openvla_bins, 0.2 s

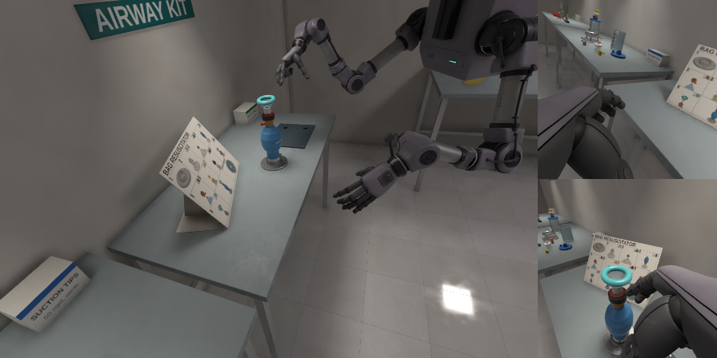R 107 -424 1053, 24 97 5, -96 24 -13, 96, tips 15 -12 123, 26 105 124, 5 106 125, -11 40 66, -27 38 59. L 251 22 788, -51 27 82, 63 -53 57, 96, tips 15 26 117, 27 -119 116, 5 -119 117, -17 -119 114, -42 -113 95. Base. Camera 654, -12 -79 -60

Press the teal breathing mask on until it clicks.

done
